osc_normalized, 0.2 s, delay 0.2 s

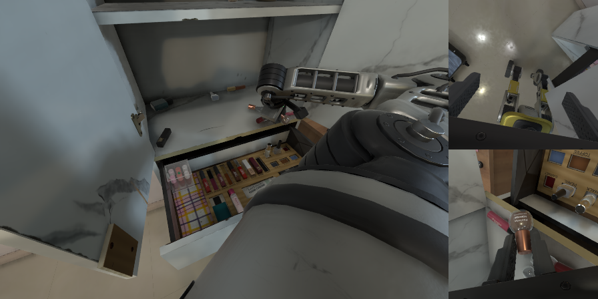R 246 -553 1010, 0 -66 -75, 0 75 -66, 20. L 385 165 1270, 0 -2 -100, 9 -100 2, 110. Base. Head -50 45. Camera 92 -62 1313, 45 -54 -71, -77 -64 0

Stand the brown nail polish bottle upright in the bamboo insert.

[-0.083, 0.007, -0.238, 0.126, -0.443, -0.146, 0.75, 0.000, 0.000, 0.000, 0.000, 0.000, 0.000, -1.00, 0.000, 0.000, 0.000, 0.000, 0.000]
